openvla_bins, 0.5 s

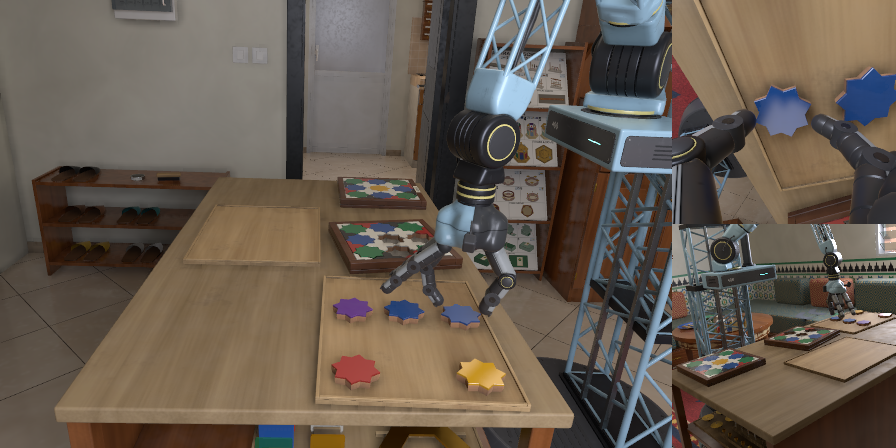R 216 128 883, -3 94 34, -94 -14 30, 58, tips 0 -42 176, 30 125 157, 0 40 178, -30 122 159. Base. Camera 466, 4 -94 -34

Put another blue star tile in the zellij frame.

128 136 131 128 128 128 59 128 137 128 128 128 128 128 119 128 128 127 129 128 128 128
